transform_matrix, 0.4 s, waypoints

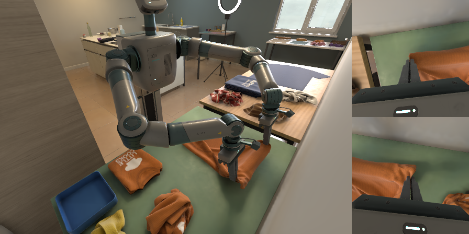R 720 -158 84, 21 1 -98, 0 -100 -1, 4. L 744 153 84, 17 -1 -99, 0 -100 1, 3. Base. Camera 852 -616 699, -59 57 -57, 72 70 -4
right matrix: 0.978 0.003 0.209 0.720 0.001 -1.000 0.010 -0.158 0.209 -0.010 -0.978 0.084; gripper: 0.004
left matrix: 0.985 -0.003 0.171 0.744 -0.002 -1.000 -0.008 0.153 0.171 0.008 -0.985 0.084; gripper: 0.003
base: 0.000 0.000 0.000

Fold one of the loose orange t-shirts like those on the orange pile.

right matrix: 0.978 0.001 0.211 0.723 0.002 -1.000 -0.002 -0.159 0.211 0.003 -0.978 0.079; gripper: 0.000
left matrix: 0.985 -0.003 0.173 0.747 -0.003 -1.000 -0.002 0.153 0.173 0.001 -0.985 0.079; gripper: 0.000
